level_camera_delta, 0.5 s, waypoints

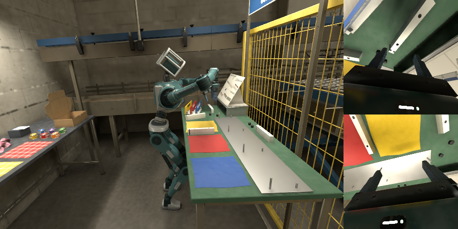R 318 328 1393, 0 100 0, 3 0 100, 110. L 373 434 1804, 22 96 -16, 90 -14 41, 71. Base. Camera 559, -2 30 95, 100 7 0

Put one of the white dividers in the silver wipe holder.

R500500500 L497536528523546523492
